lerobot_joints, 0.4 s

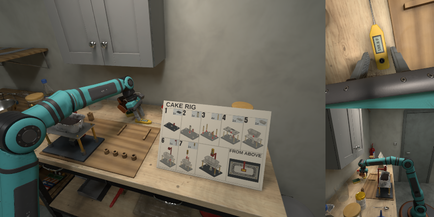R joints 18 15 84 -20 78 -94, 765 -303 42, -5 -34 -94, -99 17 0, 47. Base. Camera -114 -593 611, 86 14 -49, 14 -99 -5
{"j1.pos": 17.7, "j2.pos": 15.3, "j3.pos": 84.2, "j4.pos": -20.1, "j5.pos": 78.0, "j6.pos": -94.2, "grip.pos": 43, "forward.pos": 0.0, "left.pos": 0.0, "turn_left.pos": 0.0}

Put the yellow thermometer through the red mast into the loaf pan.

{"j1.pos": 18.3, "j2.pos": 15.8, "j3.pos": 86.1, "j4.pos": -20.3, "j5.pos": 75.8, "j6.pos": -93.5, "grip.pos": 39, "forward.pos": 0.0, "left.pos": 0.0, "turn_left.pos": 0.0}
